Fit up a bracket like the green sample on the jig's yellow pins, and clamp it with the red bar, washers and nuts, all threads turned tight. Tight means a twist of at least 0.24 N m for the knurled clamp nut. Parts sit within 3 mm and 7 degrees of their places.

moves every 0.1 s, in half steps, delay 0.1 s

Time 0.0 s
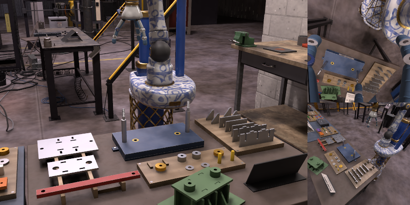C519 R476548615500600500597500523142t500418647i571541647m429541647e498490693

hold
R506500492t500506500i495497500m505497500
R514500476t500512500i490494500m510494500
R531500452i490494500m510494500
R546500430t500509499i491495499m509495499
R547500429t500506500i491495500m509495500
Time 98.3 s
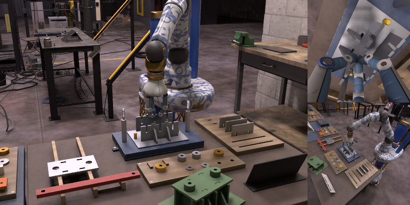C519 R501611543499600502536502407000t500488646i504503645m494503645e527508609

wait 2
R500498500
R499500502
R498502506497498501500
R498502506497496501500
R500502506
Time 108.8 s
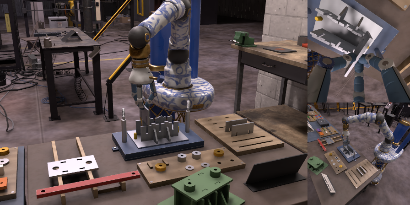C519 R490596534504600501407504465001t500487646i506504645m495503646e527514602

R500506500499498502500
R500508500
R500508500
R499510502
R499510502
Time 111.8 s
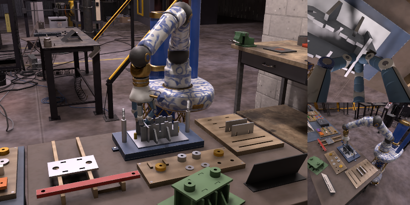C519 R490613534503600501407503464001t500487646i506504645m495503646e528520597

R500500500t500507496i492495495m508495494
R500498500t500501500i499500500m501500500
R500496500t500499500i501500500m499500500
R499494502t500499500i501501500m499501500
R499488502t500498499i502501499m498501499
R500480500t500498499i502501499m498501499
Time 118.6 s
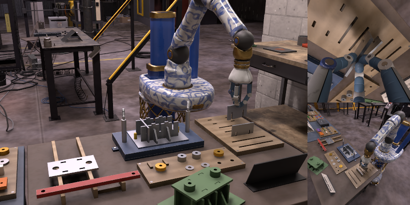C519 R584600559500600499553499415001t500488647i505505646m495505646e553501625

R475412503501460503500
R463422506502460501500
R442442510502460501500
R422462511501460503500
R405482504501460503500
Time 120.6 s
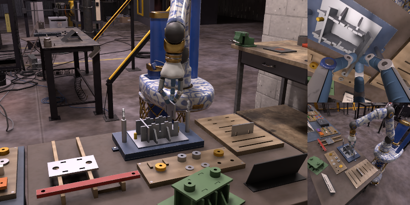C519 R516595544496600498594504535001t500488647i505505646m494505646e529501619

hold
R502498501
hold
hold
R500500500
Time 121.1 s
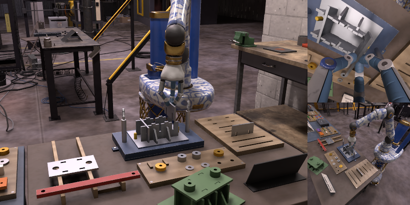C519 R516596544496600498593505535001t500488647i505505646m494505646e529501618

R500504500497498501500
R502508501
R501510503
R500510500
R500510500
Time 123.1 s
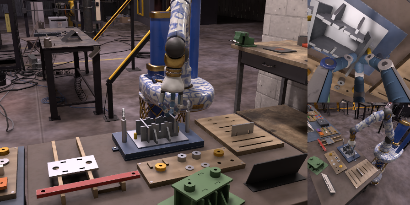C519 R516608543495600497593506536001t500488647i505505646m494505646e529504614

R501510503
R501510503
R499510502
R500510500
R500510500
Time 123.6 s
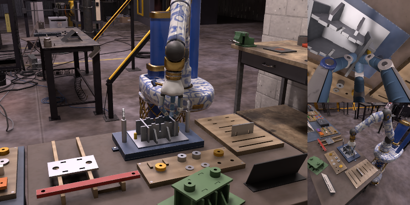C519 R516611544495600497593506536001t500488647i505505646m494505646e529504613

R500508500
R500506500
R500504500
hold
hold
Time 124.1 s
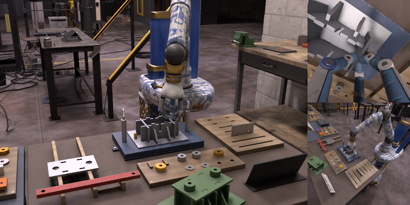C519 R516613543495600497593505536001t500488647i505505646m495505646e529505612

hold
Rt500509496i491494495m509494495
Rt500499500i499500500m501500500
R500496500i501500500m499500500
R500494500t500499499i501501499m499501499
R500488500t500499499i502501499m498501499
R499480502t500498499i502501499m498501499
R499476502t500495499i506503500m493503500
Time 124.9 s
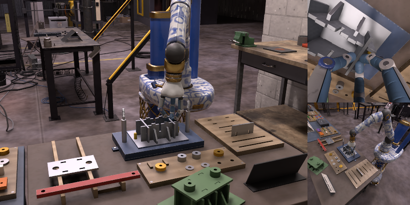C519 R516612543495600497593506536007t500485647i508506646m493506646e529505613

R500478500t500497500i506503501
R500486500i506502501
Rm497501501
Rt500501500
hold
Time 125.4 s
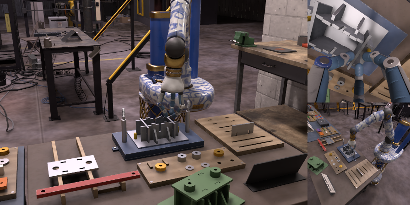C519 R516607544495600497593506536018t500482647i514509647m486509646e529503615

R500498500
R503484499500506500500
R505466498500514500500t500499500i501500500m499500500
R516442494498530499500
R531428489499544497500
R560440481499550497500
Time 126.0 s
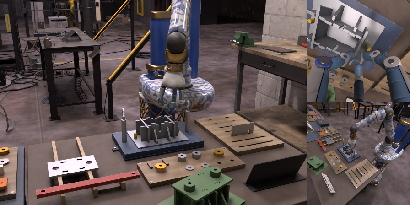C519 R518601543495600497597505525020t500482647i515509647m485509647e530502617

R584466474499550497500
R601486477499550497500
R605496487501548498500
R607500497499546497500
R608502506500546496500
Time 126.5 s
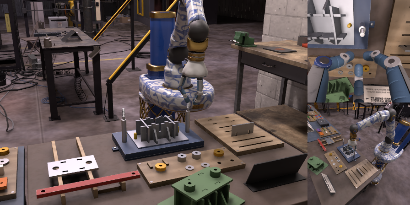C519 R539592539496600498598503481020t500482647i516509647m484509647e540503617

R607500514500546496500
R605498518499546497500e550504510
R604500521499546497500
R602506525501548498500
R597520527501552498500
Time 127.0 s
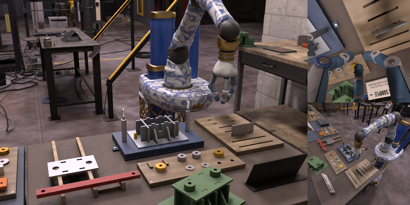C519 R567592542498600498582501442020t500482647i516509647m484509647e552504619

R591538525500554496500
R572560519500554496500
R547574513501552498500
R523564507501540498500
R509544504499524497500
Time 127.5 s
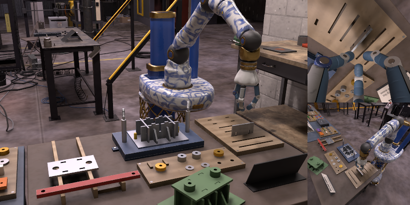C519 R588604548499600500546500411020t500482647i516509647m484509647e563509618

R500522500499510497500
hold
hold
R499498502500500500500
hold
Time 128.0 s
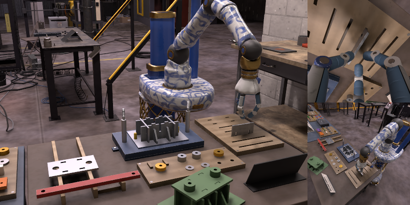C519 R589610549500600500536500407020t500482647i516509647m484509647e565511617

R500502500
R500510500
R500522500
R500534500
R500540500t500503500i497499500m503498500
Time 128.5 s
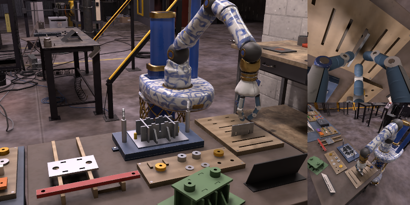C519 R589613549500600500536500407020t500482647i516509647m484509647e565511616

R500536500t500505500i495498500m505497500
R497528501t500505500i495497500
R497514501t500505500i495497500m505497500
Rt500505500i495497500m505497500
R500500500t500501500i495497500m500500499
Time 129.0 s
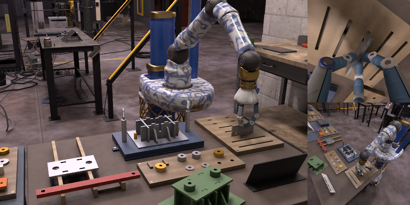C519 R589620549500600500536500407010t500487647i511507647m489507647e567514614

Rt500500499i495496499
Rt500502499m501498499
Rt500509496i492494495m509494496
R500500500t500515493i486491490m516490491
Rt500518490i482488485m520488487
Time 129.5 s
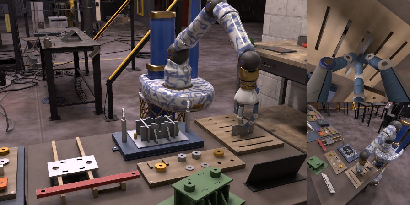C519 R589620549500600500536500407004t500487647i506505647m492505646e567514614

Ri483488487m516489489
Rt500517491
R500496500i485488488m517489488
R500484500
R500470500i484489487
R496454498500492500500
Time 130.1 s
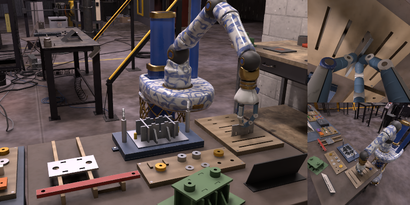C519 R589619549500600500536500407001t500488647i505505646m494505645e567514614

R489444495500480500500
R475440487499470502500
R459442479499464502500i484489488
R442454472499462502500
R431464467500460500500
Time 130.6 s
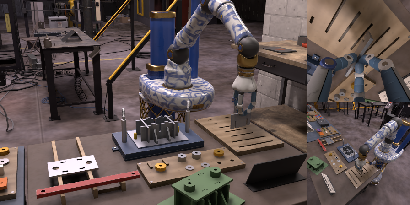C519 R584606546500600499553500415001t500488647i505505646m494505645e561509616

R422472463502460501500
R416478463501460503500
R411482463499460502500e468504482
R412482468499460502500e468502484
R412482472499460502500
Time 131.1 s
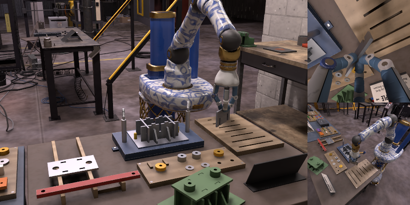C519 R564599537499600499580500440001t500488647i505505646m494505645e551508612

R410484476501460503500
R410482482501460503500
R411482489501460503500
R413482496499460502500
R413482501499460502500
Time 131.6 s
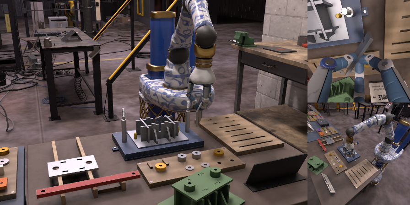C519 R540595531498600499596502473001t500488647i505505646m494505645e540508609

R412482509499460502500
R413484516501460503500
R414484525501460503500
R413486531501462503500
R425498534501462503500
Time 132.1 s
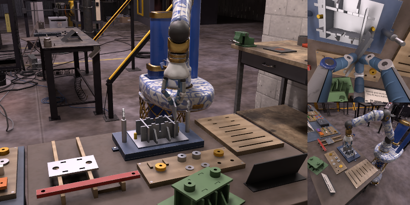C519 R517591533497600498600504509001t500488647i505505646m494505645e529505612

R442512530501464503500
R466524519501474503500
R486526507501484503500
R497518501
hold
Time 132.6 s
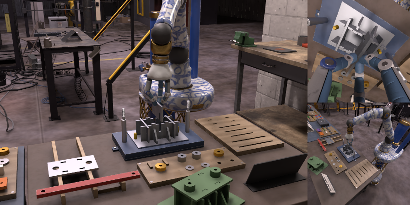C519 R504595539495600498594505535001t500488647i505505646m494505645e524504615

hold
hold
hold
R500502500498500499500
R500506500
R499510502
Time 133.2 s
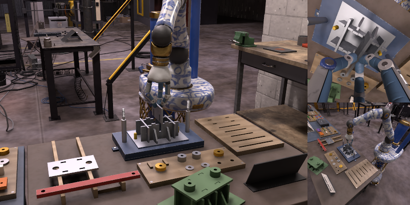C519 R504596539495600497593506536001t500488647i505505646m494505645e524504614

R501510503
R500510500
R500510500
R500510500
R499510502
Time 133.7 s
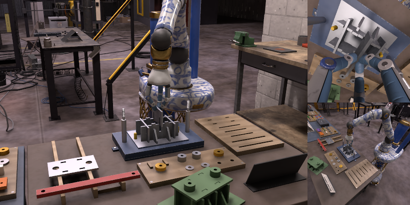C519 R504599539495600497593505536001t500488647i505505646m494505645e523504613

R500508500
R500508500
R500510500
R500510500
R500510500
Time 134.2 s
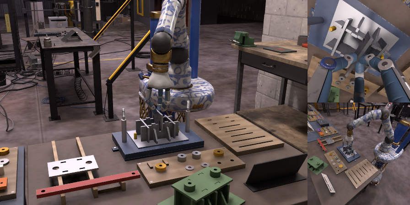C519 R504602539495600497593505536001t500488647i505505646m494505645e523505612

R501510503
R501510503
R500510500
R500510500
R500508500
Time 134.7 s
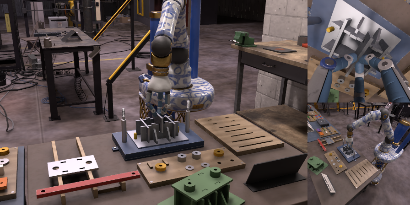C519 R504606539495600497593505536001t500488647i505505646m494505645e523506611

R499508502
R500510500
R500510500
R500510500
R499510502
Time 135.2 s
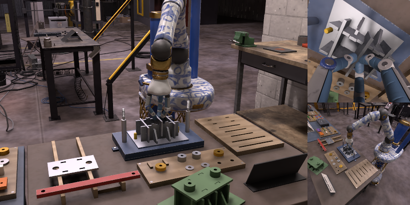C519 R504609539495600497593505536001t500488647i505505646m494505645e523507610

R499510502
R502508501
R502508501
R500508500
R500508500
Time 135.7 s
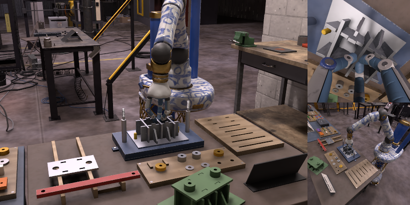C519 R504612539495600497593505536001t500488647i505505646m494505645e523508609

hold
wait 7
R501498503t500511495i489492493m511493493
Rt500503499i497498499m503498499
R502496501t500499500i501500500m499500500
R500494500i501501500m499501500
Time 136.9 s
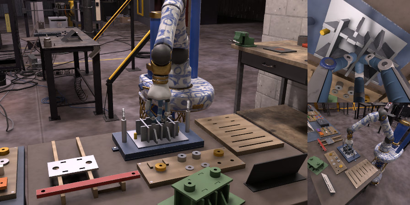C519 R504613539495600497593505536003t500487648i506505646m494505646e523508609

R500486500t500499499i502501499m498501499
R499476502t500498499i502501499m498501499
R500464500t500495499i506503500m495502500
R500456500t500497500i507503501m494502501
R500444500m495502501
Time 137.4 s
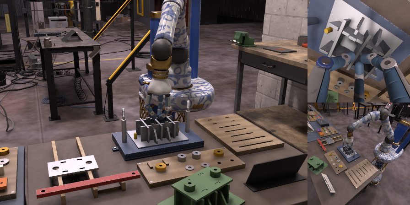C519 R504607539495600497593505536012t500483647i510507646m490507645e523507611

R500434500502500496500t500499500i505501500m495502501
R498426499502500494500t500494500i508503500m492504501
R498424499502500494500t500488500i512506500m488506501
R500440500504500495500t500484500i515508500m485508500
R500462500t500482500i516510500m484509500
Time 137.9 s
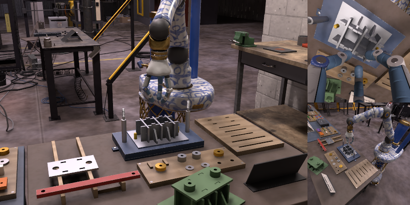C519 R504589539498600498593502536034t500474647i522512647m479512647e522503616

R501484498t500482500i517510500m483510500
R500494500t500482500i517510500m483510500
Rt500482500i517510500m483510500
Rt500481500i517510500m483510500
Rt500481500i517510500m483510500
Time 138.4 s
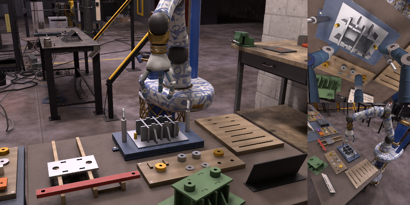C519 R504585540499600499593501536090t500447647i546526647m455526647e522502617

Rt500481499i516509499m483510499
Rt500486499i512507499
hold
Ri503502500 B500499500
Rt500500501 B501494500
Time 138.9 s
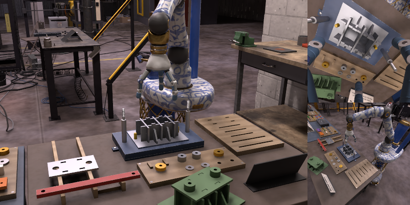C519 R504585540499600499593501536134t500424646i565537646m436537646e522502617

Rt500501500 B503486500
Rt500501500 B506477500
B508469500
B509461500
B511454501
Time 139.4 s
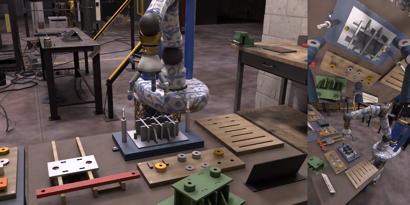C519 R495585533499600499593501536134t500425647i565538646m435537646e515502611

B512447501
B514442500
B515437500
B515435500
B515433501
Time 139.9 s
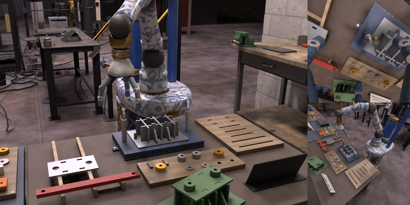C519 R470585516499600499593501536134t500425647i565538646m435537646e491502595

B516433501
B516434500
B515436500
B514440500
B513444500
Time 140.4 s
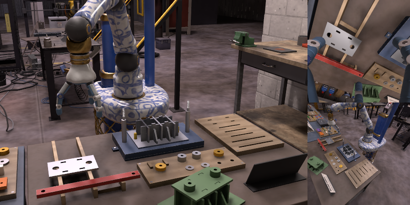C519 R441585497499600499593501536134t500425647i565538646m435537646e461502576

B512450500
B510457501
B508465501
B506473500
B504482500
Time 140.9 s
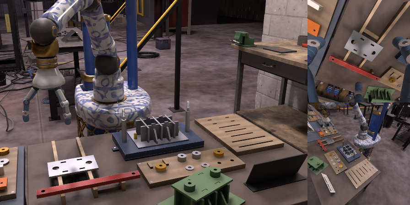C519 R421585484499600499593501536134t500425647i565538646m435537646e440503562

B502491500
hold
hold
hold
R509502499
